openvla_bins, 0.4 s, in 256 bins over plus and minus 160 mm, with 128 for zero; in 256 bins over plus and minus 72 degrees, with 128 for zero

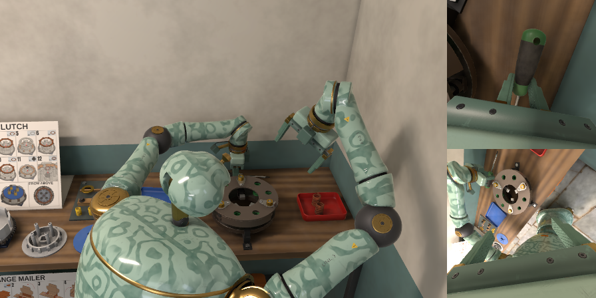R 189 9 1111, -33 59 73, 68 69 -25, 110. L 43 102 1585, -6 83 55, -2 -55 83, 26. Base. Camera 991, 2 -84 -55

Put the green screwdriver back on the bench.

128 128 128 128 128 128 255 127 137 134 128 128 128 0 128 128 128
